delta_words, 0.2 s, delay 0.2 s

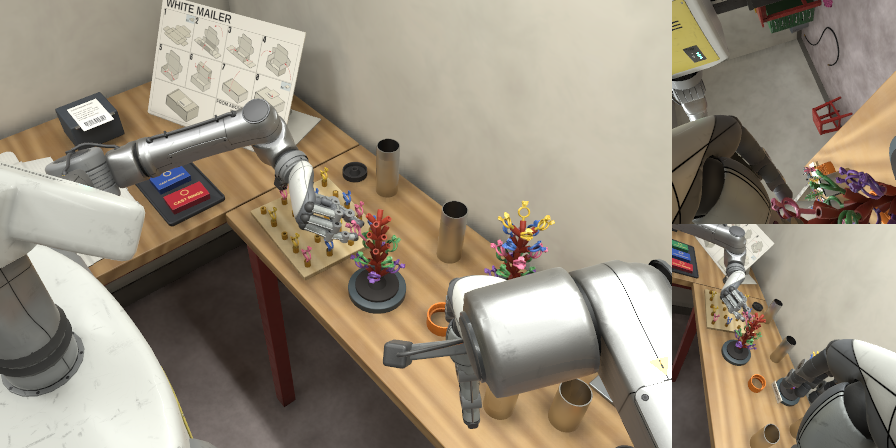R 113 571 364, 0 100 0, 10 0 99, 104, tips 9 -10 133, 25 112 135, 7 113 135, -11 113 131. L 4 801 785, 90 34 -28, 27 7 96, 7, tips 16 -35 134, 17 -68 135, 7 -49 69, -11 -45 62. Base. Camera 960, -2 71 71, 100 3 0

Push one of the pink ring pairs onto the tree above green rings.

R right 0t500500500i500500500r500500500 L right 6 down 7 near 1 ccw 1 close 7t500493498i501506499m500500500r500501500
